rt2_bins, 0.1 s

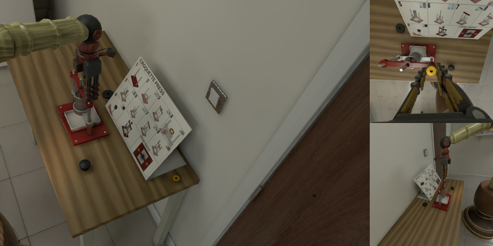R 598 180 1043, 0 0 -100, -5 -100 0, 28. Base. Camera 203 -582 1944, 52 40 -75, 77 -61 20

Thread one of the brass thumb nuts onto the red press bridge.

0 128 128 127 128 128 128 220 128 128 128
